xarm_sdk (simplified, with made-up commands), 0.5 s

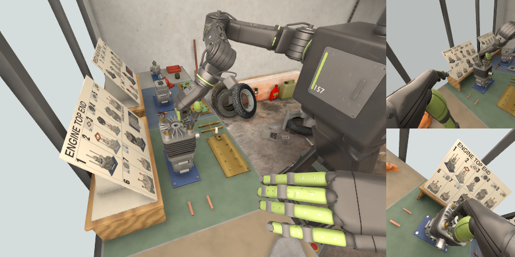R 502 -115 257, 1 1 -100, 100 1 1, 0, tips 9 36 123, 18 55 124, 7 45 62, -10 43 56, -22 42 51. L 410 231 358, 4 -51 -86, -88 38 -27, 96, tips 7 30 114, 22 -117 119, 4 -118 124, -14 -119 117, -38 -123 85. Base. Camera 610 320 623, -20 -73 -65, -95 30 -4
right.set_servo_cartesian([502.2, -115.1, 257.0, 179.7, -0.4, 90.6])
right.set_gripper_position(0)
right.move_thumb(8.7, 36.1, 123.2)
right.move_index(17.6, 55.5, 124.5)
right.move_middle(6.7, 45.0, 62.5)
right.move_ring(-10.5, 43.4, 55.6)
right.move_little(-22.0, 41.6, 51.0)
left.set_servo_cartesian([410.4, 231.4, 358.3, -162.8, -25.7, -121.0])
left.set_gripper_position(850)
left.move_thumb(7.5, 29.9, 113.7)
left.move_index(22.4, -117.0, 119.2)
left.move_middle(4.2, -118.5, 123.6)
left.move_ring(-13.7, -119.5, 116.7)
left.move_little(-37.8, -123.2, 84.9)
base.move(0.0, 0.0, 0.0)

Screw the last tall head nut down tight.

right.set_servo_cartesian([501.8, -117.1, 257.1, 180.4, 0.3, 89.9])
right.set_gripper_position(59)
right.move_thumb(9.4, 29.8, 123.1)
right.move_index(17.4, 61.8, 124.7)
right.move_middle(6.7, 44.6, 63.5)
right.move_ring(-10.2, 42.9, 55.6)
right.move_little(-21.5, 41.6, 51.0)
left.set_servo_cartesian([410.8, 231.5, 358.2, -162.8, -25.7, -121.1])
left.move_thumb(8.0, 29.7, 114.1)
left.move_index(22.2, -117.4, 118.9)
left.move_ring(-13.7, -119.9, 117.0)
left.move_little(-37.5, -123.8, 85.0)
